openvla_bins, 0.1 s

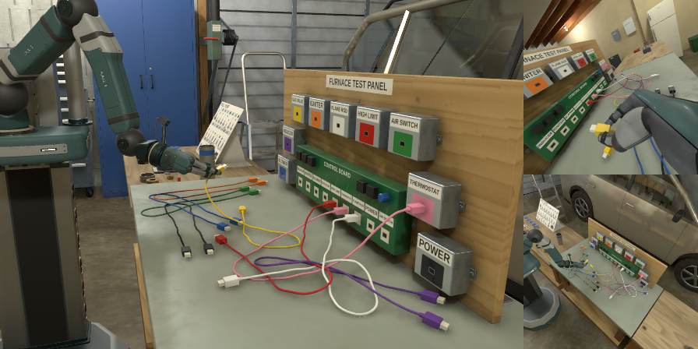R -122 -11 1188, 86 27 44, 37 28 -89, 5, tips 15 33 124, 16 60 126, 6 45 63. Base. Camera 395, 0 -97 -24

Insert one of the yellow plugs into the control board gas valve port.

132 131 123 129 130 128 0 128 128 128 128 128 128 128 128 128 128 128 128
